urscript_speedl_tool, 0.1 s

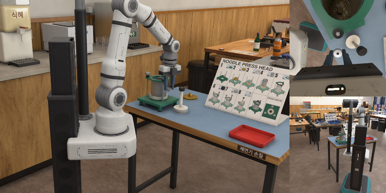R 142 509 1680, 0 100 0, 87 0 50, 29. Base. Camera 656, 1 32 95, 100 -3 0

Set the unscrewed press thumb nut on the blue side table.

speedl(in_tool([-0.068, 0.010, 0.190, 0.01, -0.03, 1.94]), a=5)
rq_move(255)
set_base([0.000, 0.000, 0.00])
